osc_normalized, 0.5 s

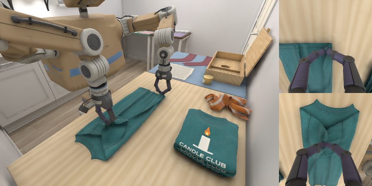R 327 -214 74, 0 0 -100, -100 0 0, 0, tips 0 -10 144, 0 5 142. L 398 146 38, 0 0 -100, 100 0 0, 0, tips 0 9 143, 0 -7 143. Base. Camera 651 -436 468, -48 67 -57, 82 57 -1

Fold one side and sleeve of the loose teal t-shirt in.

[-0.087, -0.004, -0.159, 0.000, 0.000, 0.000, 1.00, 0.000, 0.000, 0.000, 0.000, 0.000, 0.000, -0.016, 0.001, -0.020, 0.000, 0.000, 0.000, 1.00, 0.000, 0.000, 0.000, 0.000, 0.000, 0.000, 0.000, 0.000, 0.000]
